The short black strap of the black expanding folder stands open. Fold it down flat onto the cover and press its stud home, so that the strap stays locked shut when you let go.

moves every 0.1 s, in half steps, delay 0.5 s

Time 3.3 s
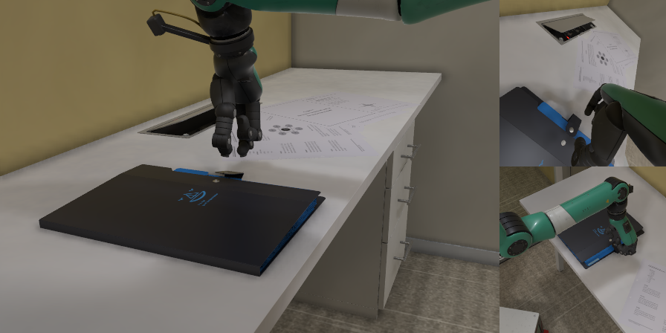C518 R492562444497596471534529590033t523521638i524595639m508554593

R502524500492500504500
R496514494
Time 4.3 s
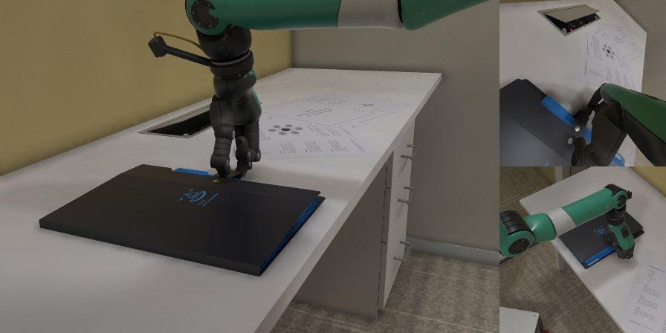C518 R491570443495595468534532589033t523521638i524595639m508554593

hold
Rt503503497
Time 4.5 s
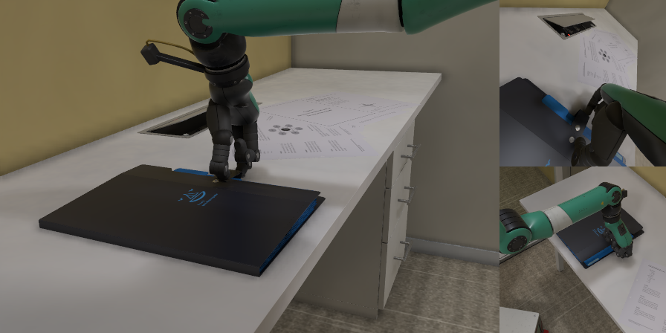C518 R491571442499597478535521591033t523521637i524595639m508554593

R502508498506498498500t502505496
R502508498512496495500
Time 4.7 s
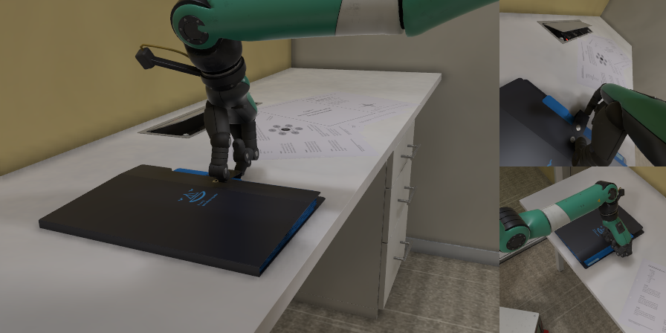C518 R490571442500598482535517592033t522521637i524596639m508554593

R502504498510496495500
Rt500501500
hold
Rt500498502i500498499m500500499
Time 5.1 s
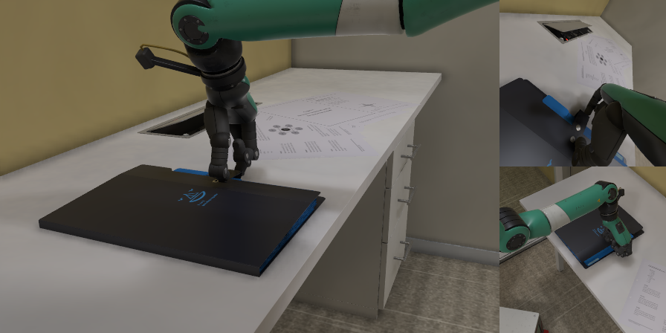C518 R490571442500598482535517592032t523522636i524596639m508554593

Rt500501502i501494499m500500497
Rt500505501i501491498m500499496
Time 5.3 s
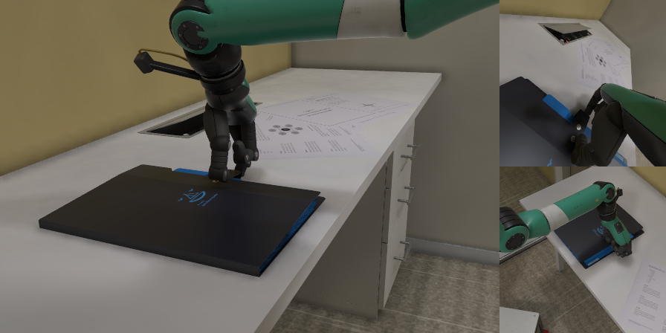C518 R491572442502599485534514593029t524525634i524596639m508554593

Rt500506500i501490498m500500496
Rm500500496
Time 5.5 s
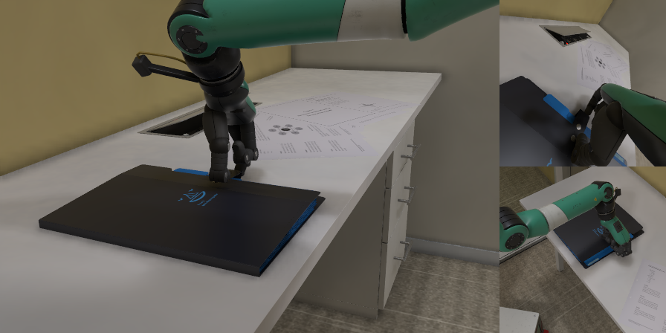C518 R491572442503599488533511594028t524526633i524596639m508554593

Rm500500496
Ri501492498m500500496
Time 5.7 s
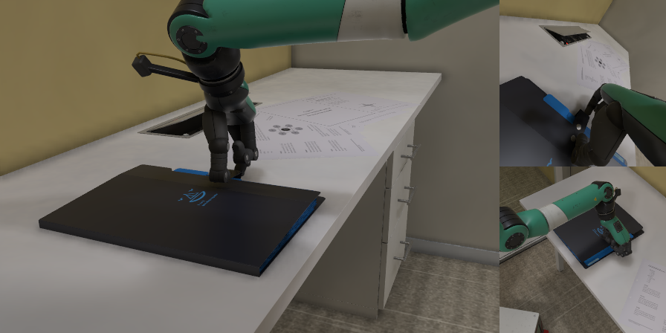C518 R491572442503599488533510594028t524526633i524595639m508554593

Rm500500496
hold
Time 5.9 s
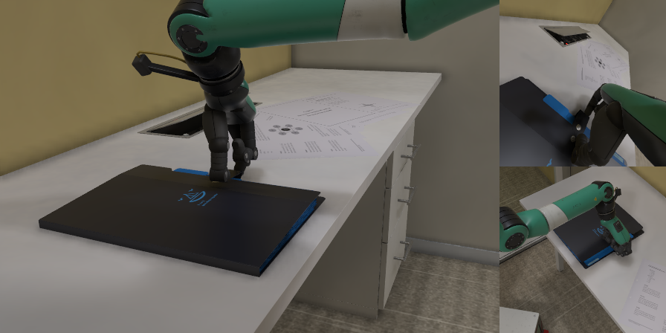C518 R491571442503599488533510594027t524526634i524594639m508554590

Rm500500496
R502504498504500500500
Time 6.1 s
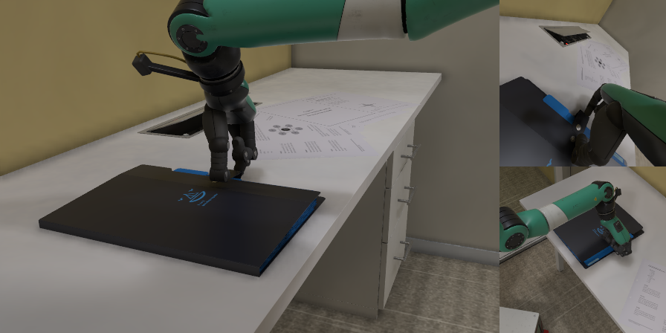C518 R491571442503599488533511594027t524526634i524593639m508554587

R502504500506502502500
R502502500508500502500t501505499i501493499m500501498
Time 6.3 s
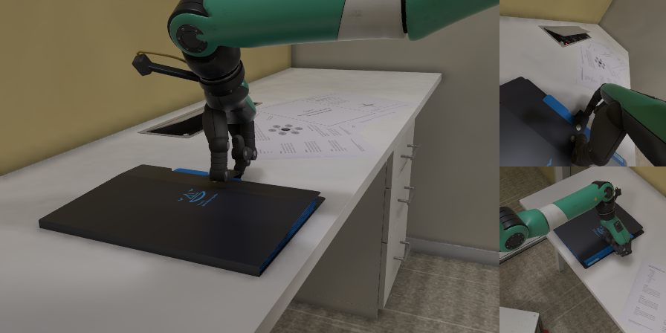C518 R491571442503599488533511594027t524526634i524593639m508554585

R500502498510500501500i501494499
R500500498508500504500t501503498i501496496
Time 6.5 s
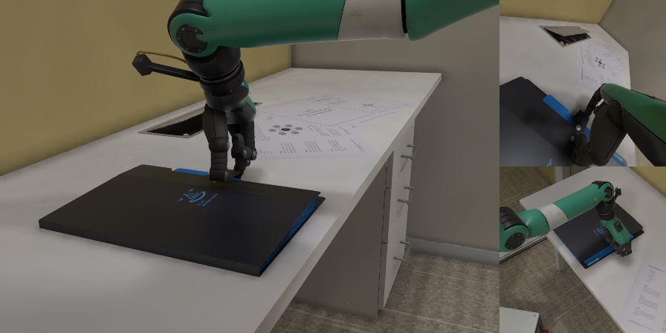C518 R491571442503599488533511594027t524526634i524593639m508554583

R500500498502500506500t501504498
Ri501495496
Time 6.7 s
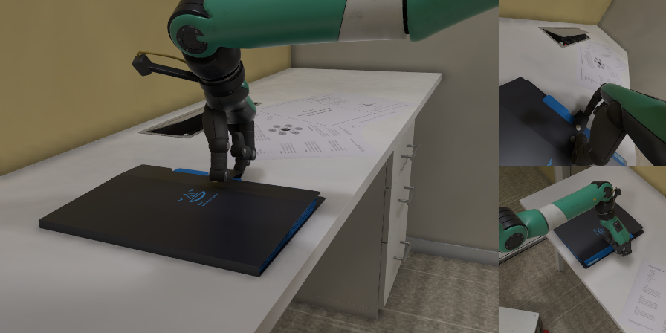C518 R491571442502599490534509594027t524526634i524593639m508554581

R500498502t500508498i501492496m500501500
hold
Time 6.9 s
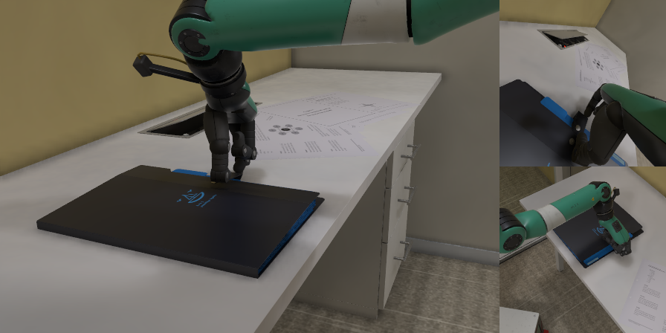C518 R491571442502600493534506594023t524528634i524590638m508555579

hold
R500498500498500502500
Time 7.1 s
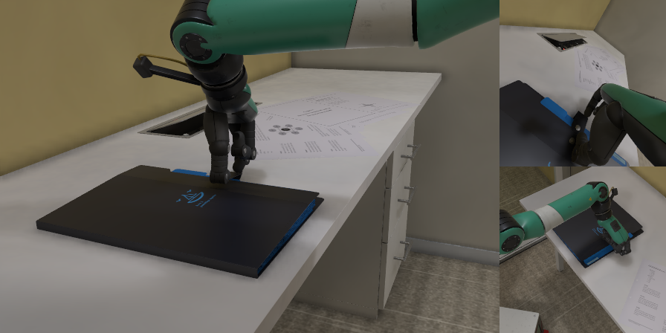C518 R491571442500600495534505594024t525528633i525590637m508555579

R500498500496500502500t500507499i501493498
R500498500496500502500t500506499i501494498
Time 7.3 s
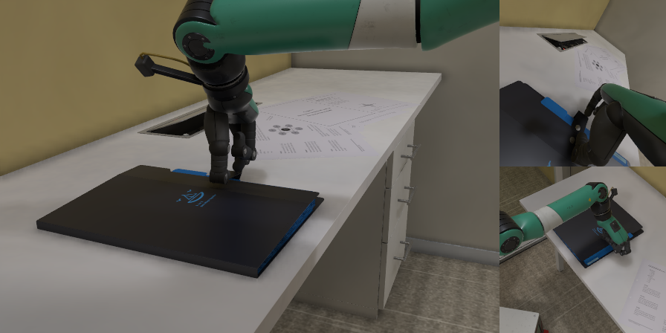C518 R490571442499600495534505594024t525528633i525590636m508555579

Rt500505499i501495498
hold
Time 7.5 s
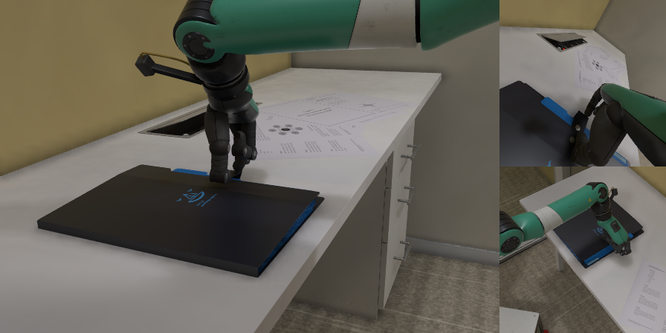C518 R491571442499600495534505594025t525528633i525590636m508556579

Rt500504499i501496499m500499501
hold
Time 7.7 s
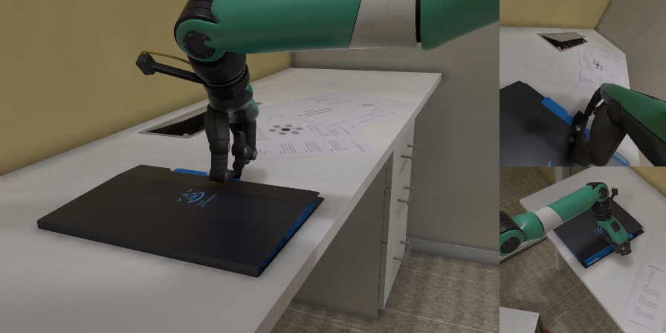C518 R491571442498600494534507594025t524528633i525590636m508556579

Rm500499502
Rm500500502
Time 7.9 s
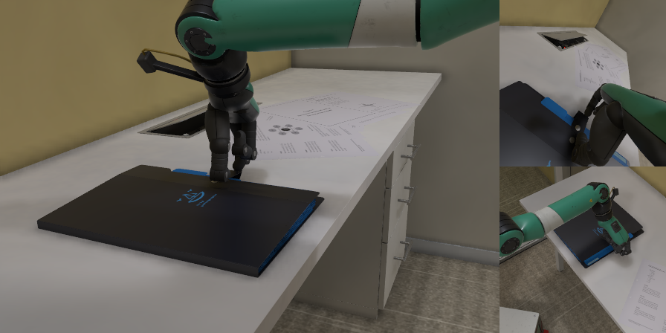C518 R490571442498600492534508594025t524528634i525590636m508556579

Rm500500502
R502498506502500500500t500503499i500497499m500500502
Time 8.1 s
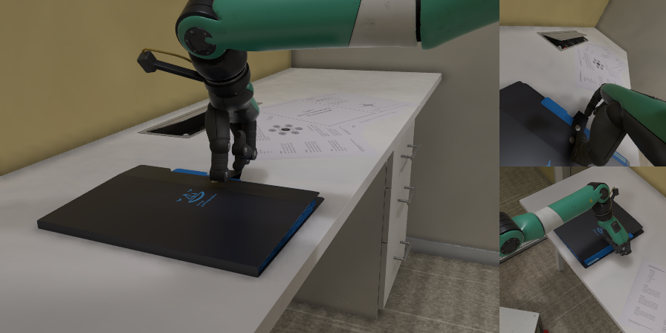C518 R490571442498600492534508594025t524528634i525590636m508556579

R516490533504500500500m500500502
R523486545504500498500m500500502
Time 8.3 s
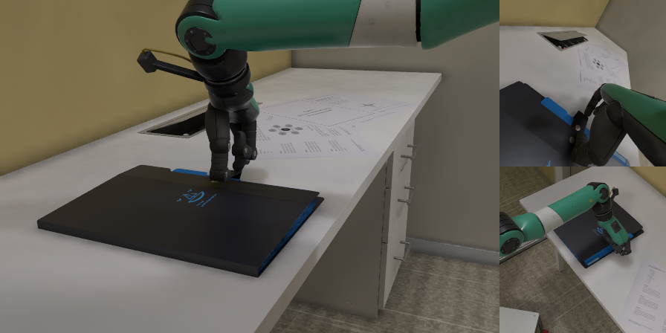C518 R490571442498600492534508594024t525528634i525590636m508555581

R491500476500500500500m500500502
R453514402494500502500
R461512416t500503499m500499502
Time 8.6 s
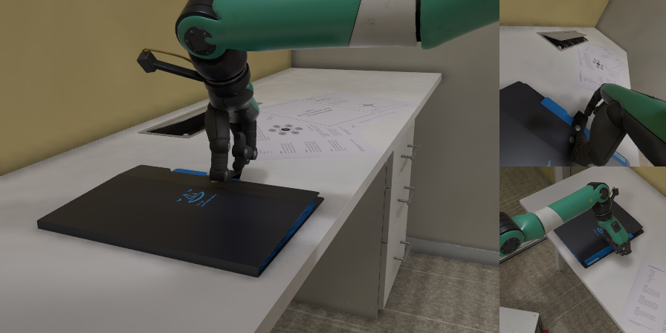C518 R490571442498600492534508594024t525528634i525590636m508555581

R488504467
R500504492500500500500
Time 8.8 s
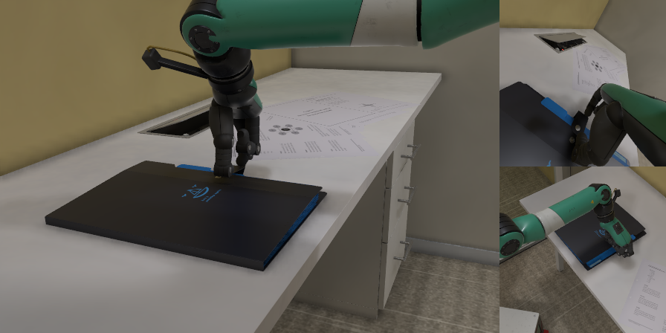C518 R493570447498600494534506594024t524528634i525590636m508555583

hold
hold
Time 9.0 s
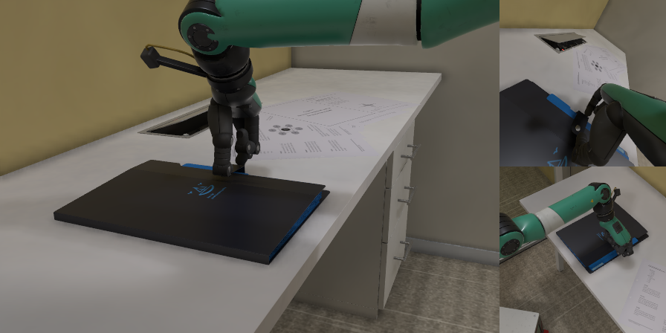C518 R490570441498600493534507594025t524527634i524591636m508555584

R500506498506500498500
R500508498512500495500
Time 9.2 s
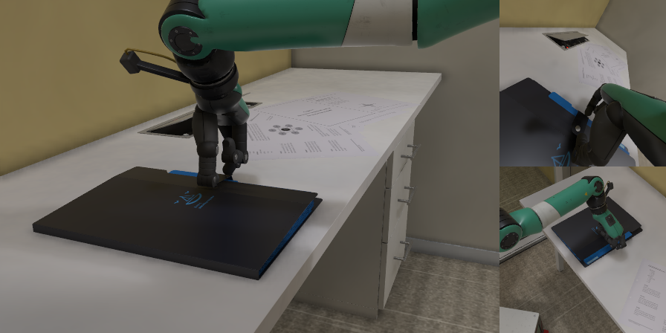C518 R487570434498600493534508594025t524527633i525591635m508554585

R502508502510498497500
R504508506506498498500
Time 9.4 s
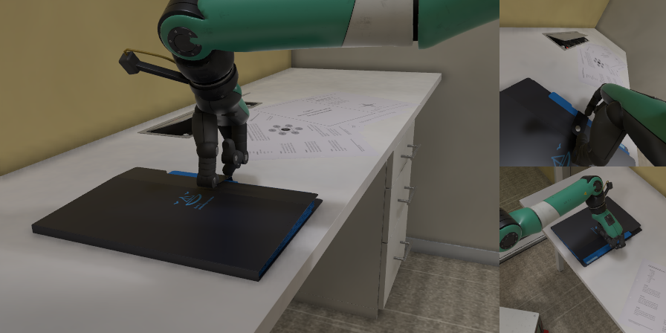C518 R487570434498600493534507594025t524527633i524591635m508554586

R504506508
R507506510
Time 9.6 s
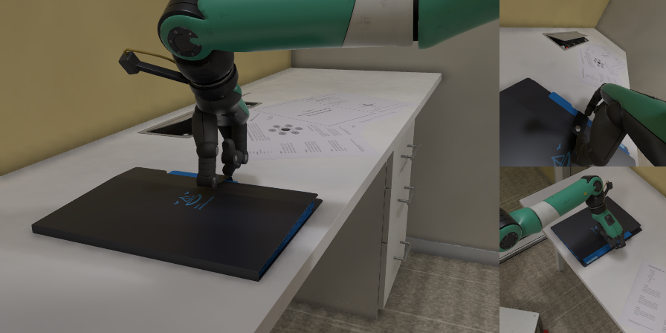C518 R487570434498600494534507594025t524527633i524591635m508554586

R506510508504500500500
R504514504508500498500
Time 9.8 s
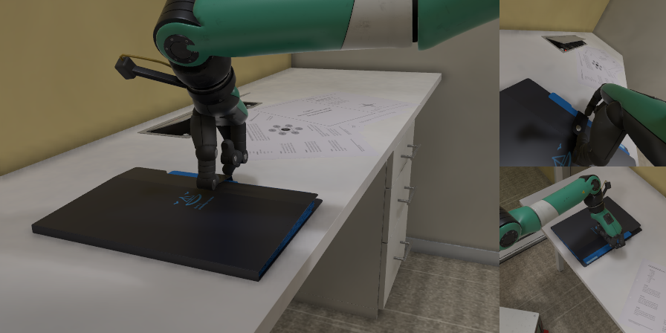C518 R486570434499600498534502594025t523528633i524592636m508554586

hold
R504516500504500498500
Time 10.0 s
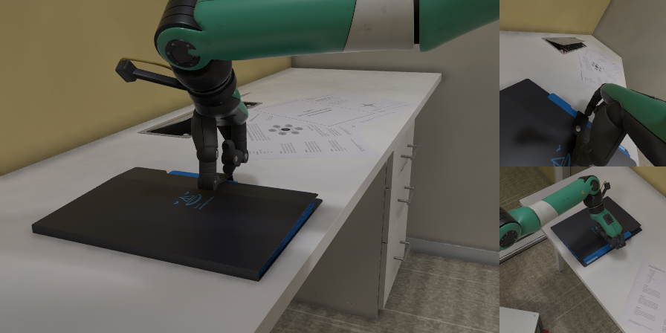C518 R487570435500600500534500594025t524527633i525591635m508554586

hold
hold
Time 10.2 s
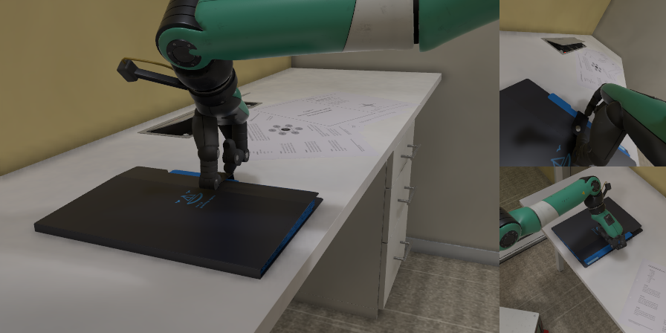C518 R487570436500600500534500594025t524527633i525591635m508554586

hold
R504510500t500501501i500498500
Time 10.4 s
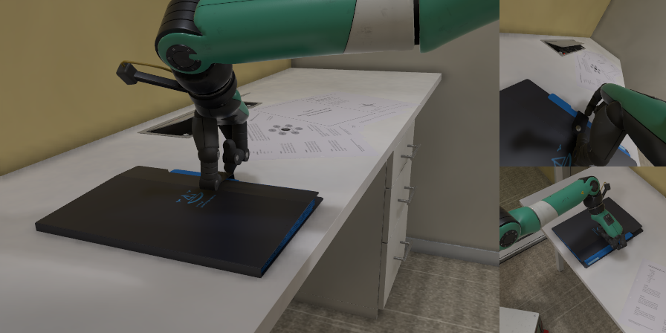C518 R487570436501600503534497594025t523527632i525591636m508554586

R504506500t499500500i500499500
R504504500t500499500i500501502
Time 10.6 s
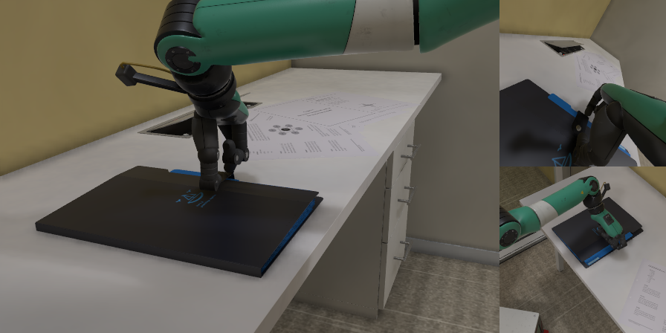C518 R487571436501600504534496594025t523527632i524591636m508554586

R504500500t500498500i499502504
R504496500t500497501i499502504
R502492500t499497503i499503505
R500482498t498491514i498508513m500500503
R498470498t498487519i498507513m500500505
R498452500t501491515i499503508m500500505
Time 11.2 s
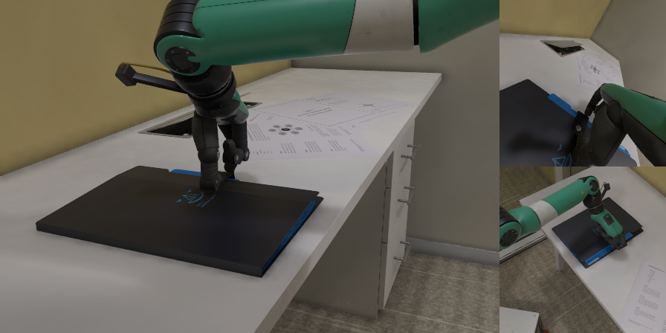C518 R487570437501600504534496594025t523527632i524591636m508554586

R500440500t501496507i500502503
R502436500t500496502m500500502
